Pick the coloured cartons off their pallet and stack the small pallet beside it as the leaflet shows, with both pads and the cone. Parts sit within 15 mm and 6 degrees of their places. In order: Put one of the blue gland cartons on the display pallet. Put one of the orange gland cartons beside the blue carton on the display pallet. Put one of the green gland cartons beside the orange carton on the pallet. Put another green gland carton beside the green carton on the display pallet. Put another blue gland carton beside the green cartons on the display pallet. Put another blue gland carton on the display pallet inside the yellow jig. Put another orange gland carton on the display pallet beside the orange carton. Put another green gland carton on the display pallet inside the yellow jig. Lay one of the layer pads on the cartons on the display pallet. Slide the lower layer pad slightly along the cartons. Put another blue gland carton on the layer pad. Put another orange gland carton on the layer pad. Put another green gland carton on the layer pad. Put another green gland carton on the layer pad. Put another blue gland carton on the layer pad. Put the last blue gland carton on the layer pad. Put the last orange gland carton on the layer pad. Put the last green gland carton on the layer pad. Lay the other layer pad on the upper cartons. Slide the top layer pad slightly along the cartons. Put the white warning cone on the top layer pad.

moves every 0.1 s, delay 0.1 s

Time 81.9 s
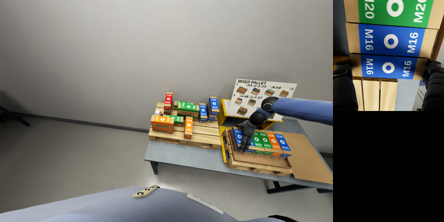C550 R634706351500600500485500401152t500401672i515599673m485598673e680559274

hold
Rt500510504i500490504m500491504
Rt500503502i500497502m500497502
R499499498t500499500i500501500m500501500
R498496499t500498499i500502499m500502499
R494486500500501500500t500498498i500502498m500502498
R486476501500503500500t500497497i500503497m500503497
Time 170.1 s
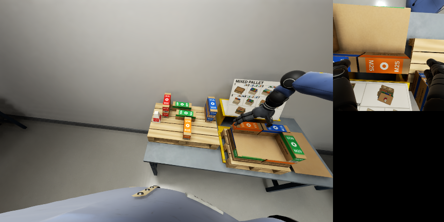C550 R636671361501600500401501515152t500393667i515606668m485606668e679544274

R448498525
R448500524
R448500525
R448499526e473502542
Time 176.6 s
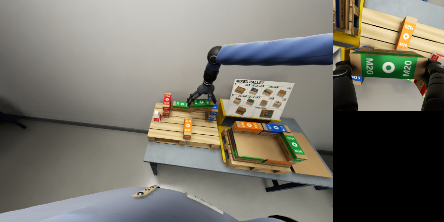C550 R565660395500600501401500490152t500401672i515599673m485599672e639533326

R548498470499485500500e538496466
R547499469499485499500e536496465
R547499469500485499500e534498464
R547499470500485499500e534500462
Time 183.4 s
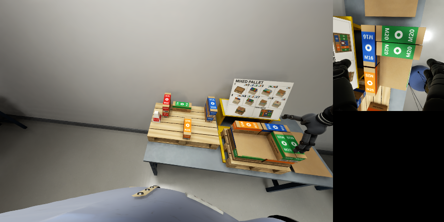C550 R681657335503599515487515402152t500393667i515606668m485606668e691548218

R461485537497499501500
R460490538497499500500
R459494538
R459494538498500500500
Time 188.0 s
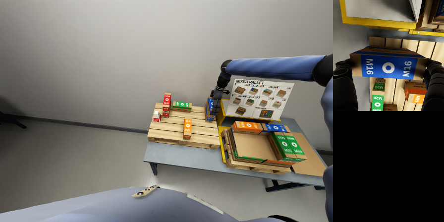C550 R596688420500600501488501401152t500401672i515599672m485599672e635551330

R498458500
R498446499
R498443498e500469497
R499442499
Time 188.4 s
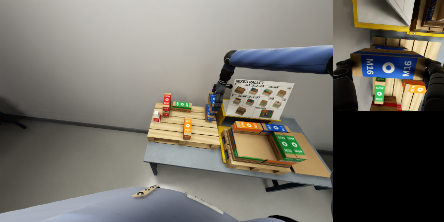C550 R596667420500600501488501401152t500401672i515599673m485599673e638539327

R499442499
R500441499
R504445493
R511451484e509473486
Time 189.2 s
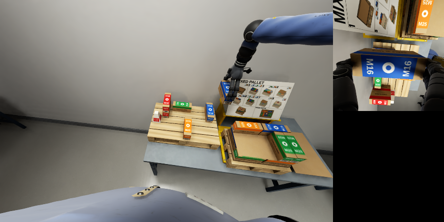C550 R607636405500600501488501401152t500401672i515599673m485599673e652516310

R533508456
R532507456499501500500
R532507456
R532507456t500515506i500486505
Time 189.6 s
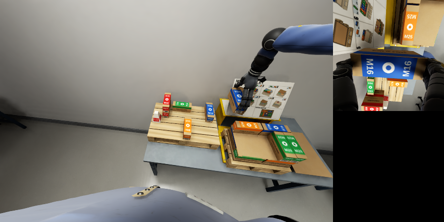C550 R621640386500600501487501401152t500401672i515599673m485599673e665519292

R532507456e526508460
R532507456
R532506456
R532508455
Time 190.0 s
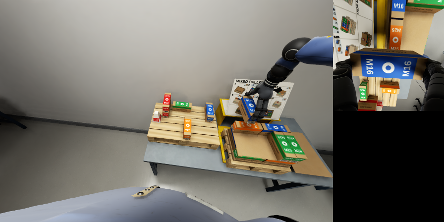C550 R635644368500600501488501401152t500401672i515597673m485598673e677523273

R532507456
R532507457
R532507456
R532507456
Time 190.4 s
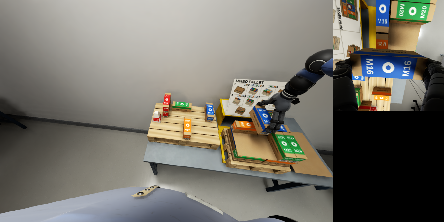C550 R649648350499600501488501401152t500401672i515597673m485598673e685529252

R532507456
R532507456499501499500
R531510457
R530515459
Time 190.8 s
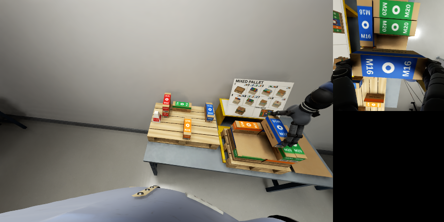C550 R661651334499600501487501401152t500401672i515597673m485598673e689536236

R523520468
R513524482
R504519493
R499509498
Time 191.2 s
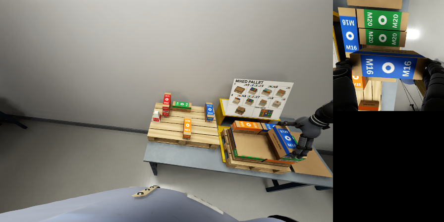C550 R670661324499600500487500401152t500401672i515597673m485598673e690544223

hold
hold
R499497498
R500499498e500498500
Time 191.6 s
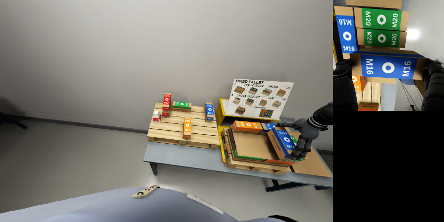C550 R670662323500600500487500401152t500401672i515597673m485598673e691544222

R500500497
R500507497
R499520498
R499530499
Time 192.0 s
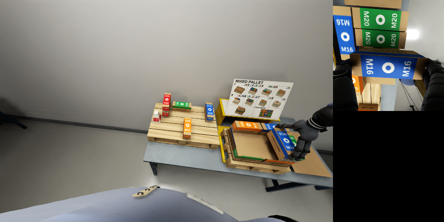C550 R671667323500600500487500401152t500401672i515597673m485598673e691545223

R498533499
R499531499
R500525499
R500518499e500511504
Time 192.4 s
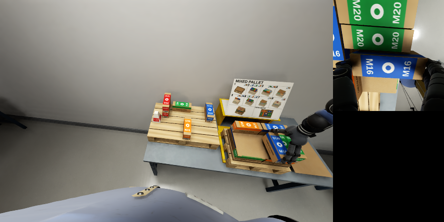C550 R671681322500600500487500401152t500401672i515597673m485598673e690547227

R501514498e501513499
R502509498e500511500
R501503499
hold
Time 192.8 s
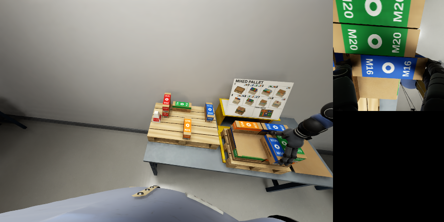C550 R672685322500600500487500401152t500401672i515597673m485598673e690551227

hold
Rt500507504i500493503m500494503
R499497499501501500500t500499500i500500501m500500501e501505496
R499494499506501499500t500499499i500502499m500501499e501508480
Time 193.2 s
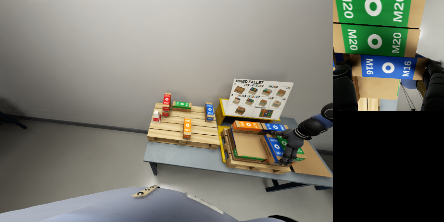C550 R672685322500600501486501401152t500399671i515598673m485599673e691551226

R499491498510500498500t500499498i500503498m500502498e500508466
R499490501511500498500t500498497i500503497m500503497
R499493505509500499500t500497498
R500496513i500501499
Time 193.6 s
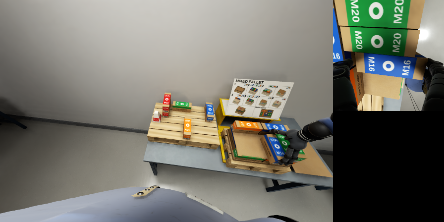C550 R672682324502599514486515402152t500397669i515602670m485603670e691553215

R501498519
R501498518
R500498512
R499495504i500498501
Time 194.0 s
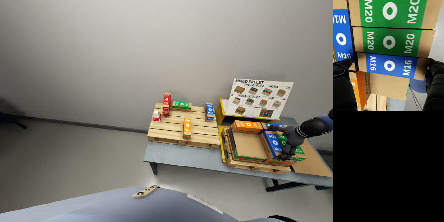C550 R673682330502599515486515402152t500396668i515603669m485604669e691553220

R498491499
R497480498
R494469501t500499499
R487460508t500498498i500502499m500501499
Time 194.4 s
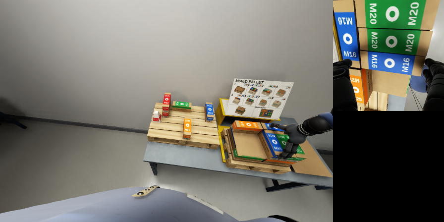C550 R672675331502599516486516402152t500395668i515601670m485604669e691552218

R478457515t500497498i500504498m500502499
R467464522498499500500
R459474527496499500500m500502499e498485544
R454485530496499500500i500502499e495483554
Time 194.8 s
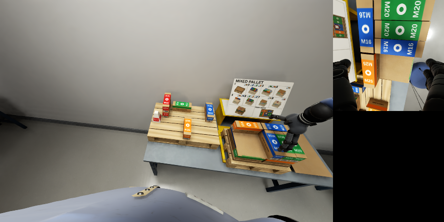C550 R660661340502599514487514402152t500393666i515605668m485605668e690548229

R453492532497499500500e492483557
R455495533497499500500e489486558
R456495534497499501500e487490557
R458496536e484492556
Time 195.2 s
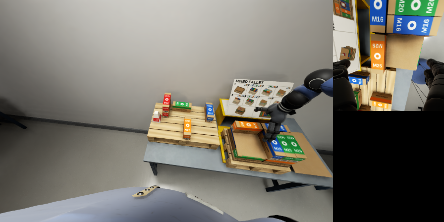C550 R644659352502599510488510401152t500392666i515606668m485606668e688542247

R459495538498500501500
R461495540498499500500
R463495542498499500500
R465496543
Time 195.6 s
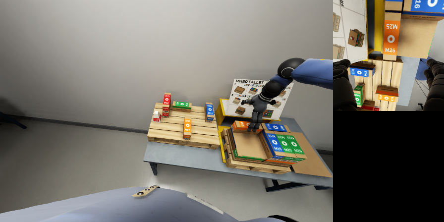C550 R626658370501600506489506401152t500392666i515606668m485606668e677538278

R467496544499500500500e472496551
R469495545499499500500e471496548
R470495547499499500500e469498547
R470499546e467502546
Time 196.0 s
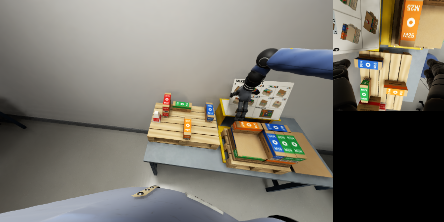C550 R615657387501600504489504401152t500392666i515606668m485606668e668536294

R470503546499500500500
R472512544499499500500
R473519542499499500500
R477530536499500500500
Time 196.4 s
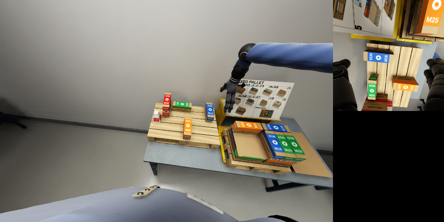C550 R604660407500600501490501400152t500392666i515606668m485606668e653538313

R481538530500500500500
R487546520e475531523
R491549513e480530518
R495544506
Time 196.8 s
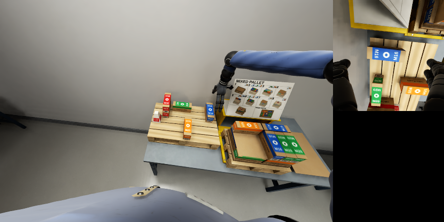C550 R596680419500600499490499400152t500392666i515606668m485606668e637550329

R498534502
R500518499
R499506498
hold
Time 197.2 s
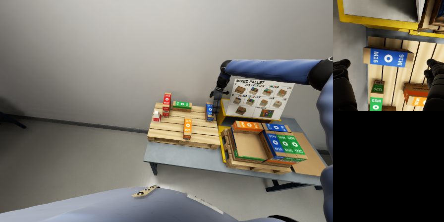C550 R596690420500600500490500400152t500392666i515606668m485606668e635556330

hold
R499511499500503500500
R498524499500505500500
R498530499500504500500
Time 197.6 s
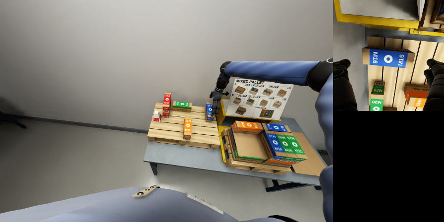C550 R596695420500600500487500401152t500392666i515606668m485606668e635560331

R499528500
R499525498
R499520498
R499510499
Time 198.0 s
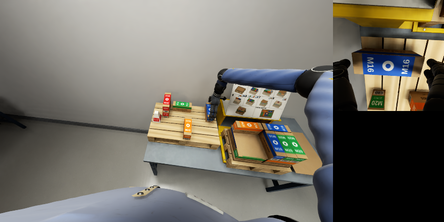C550 R596706420500600500485500401152t500392666i515606668m485606668e632567331

R499502499
hold
hold
Rt500503503i500497503m500497503
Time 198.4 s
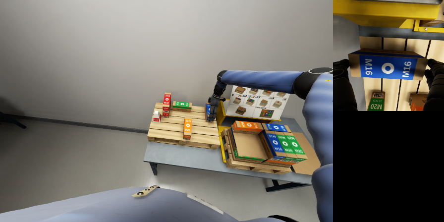C550 R596707420500600500485500401152t500392666i515606668m485606668e632568332

Rt500504503i500496503m500496503
Rt500505503i500496503m500495503
Rt500506504i500494504m500494504
Rt500499500
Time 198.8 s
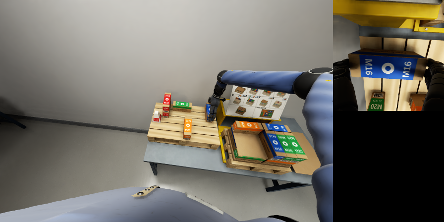C550 R596707420500600500485500401152t500397669i515602671m485602671e632568332

Rt500498499i500499501m500500501
Rt500505502i500496501m500497501
Rt500514506i500492503m500492503
R499497499t500519508i500488505m500487505
R499483499i500488505
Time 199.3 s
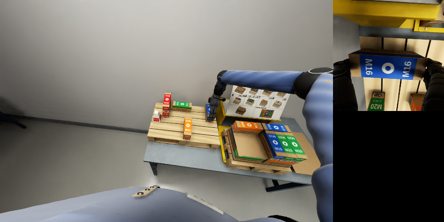C550 R596707420500600500485500401152t500400671i515599672m485599672e632567332

R499467499
R498451500t500513506e505472499
R499444499i500489505
R499441499
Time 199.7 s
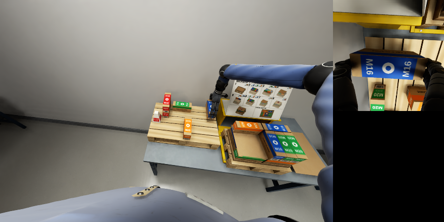C550 R596690420500600501485501401152t500401671i515598673m485598673e636557329

R498443499
R498443500
R499443499
R500444495e502462495
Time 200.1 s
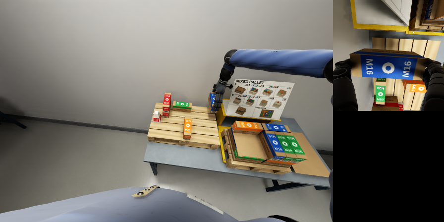C550 R596670420500600501485501401152t500401671i515598673m485598673e639547327

R504448488e504456491
R511462472e517468480
R517480457
R521492450
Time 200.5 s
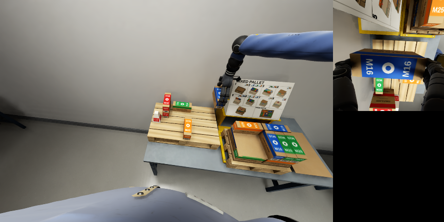C550 R600652409500600501485501401152t500401671i515598673m485598673e649530317

R522495449
R522496449
R520495450e531498461
R520494449
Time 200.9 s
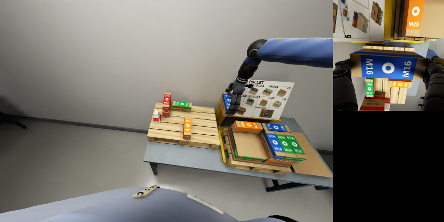C550 R609651388500600501485501401152t500401671i515598673m485598673e662529300

R520494449499499500500
R522495449
R523495450
R526495452e524503453
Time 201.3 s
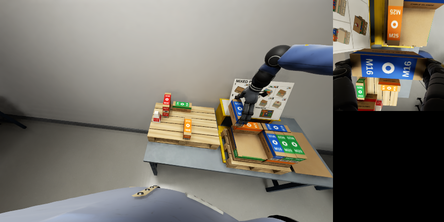C550 R619649367500600501486501401152t500401671i515598673m485598673e675530280

R529495454e523503450
R531494455e521506449
R533494456e519509448
R535493458e517510447
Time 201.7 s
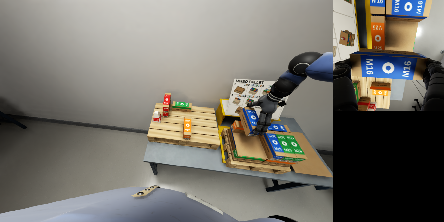C550 R630648350500600501486501401152t500401671i515598673m485598673e682531264

R537494461e515512447
R538496462499499499500e513515448
R537502463e510516451
R532516468e507518460
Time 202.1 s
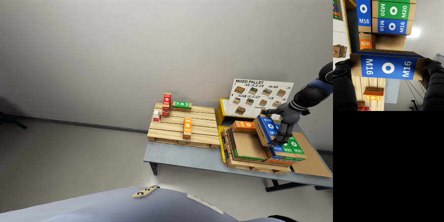C550 R648647332500600501487501401152t500401671i515598673m485598673e689538236

R525530475e505519470
R515535485e503518485
R506529494e502512495
R500515498
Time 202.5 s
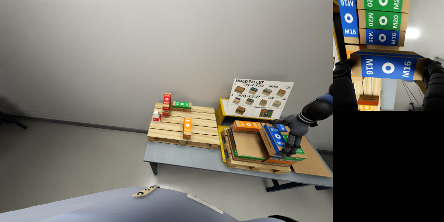C550 R655659326500600500487500401152t500401671i515598673m485598673e690544229

R498504499
hold
hold
R500498498501500500500
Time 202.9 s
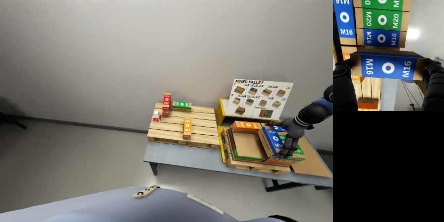C550 R656663325500600500487500401152t500401671i515598673m485598673e690545229

R501502497501499500500
R500514498
R499525499
R499532499
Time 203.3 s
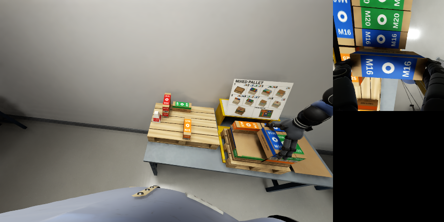C550 R656669325500600500488500401152t500401671i515598673m485598673e690547230

R499533500
R499528499
R499522499
R500516498
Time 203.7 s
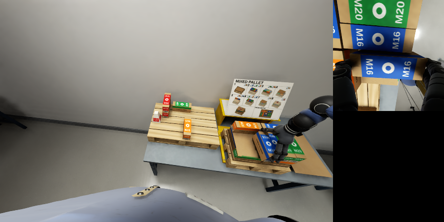C550 R656681324500600500488500401152t500401671i515598673m485598673e690550232

R501512499
R500506499e501506498
Re501506498
Rt500512506i500489505m500489505
